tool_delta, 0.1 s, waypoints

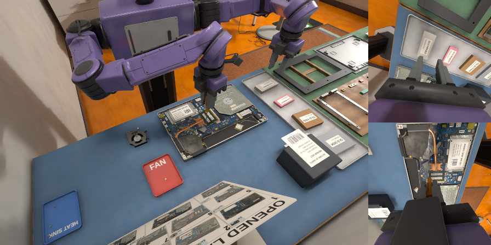R 59 454 441, 0 100 0, -59 0 81, 16. L 345 468 635, 0 100 0, 64 0 -77, 34. Base. Camera 1390, -3 78 62, 100 4 0

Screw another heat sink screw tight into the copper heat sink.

R500501502500500501484 L500500500500499500500 B500500501
